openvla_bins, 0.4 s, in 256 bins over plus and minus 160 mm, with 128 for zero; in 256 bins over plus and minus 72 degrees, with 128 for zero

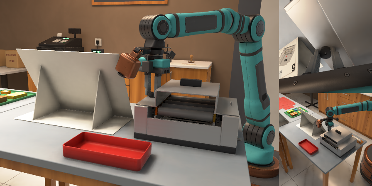R 45 -1 893, -3 98 21, 78 15 -60, 27. Camera 296, 3 -98 -21

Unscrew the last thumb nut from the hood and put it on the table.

128 128 128 130 53 112 0
